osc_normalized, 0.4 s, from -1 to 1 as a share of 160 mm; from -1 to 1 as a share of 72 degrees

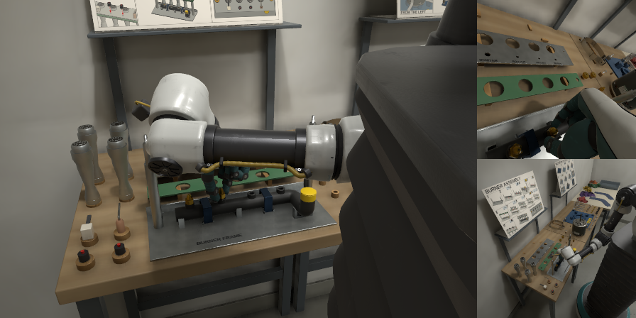R 307 -385 57, 0 0 -100, -43 -90 -1, 6, tips 16 32 124, 16 61 125, 7 45 63, -10 42 56, -22 42 51. Base. Camera 191 156 393, 13 -89 -44, -99 -14 -2

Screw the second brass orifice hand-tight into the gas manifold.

[0.002, -0.003, -0.001, -0.002, -0.001, 0.610, 0.87, 0.001, -0.007, 0.000, 0.000, 0.000, 0.000, 0.000, -0.004, 0.022, 0.002, -0.009, 0.020, -0.002, -0.007, 0.013, 0.000, 0.000, 0.000]
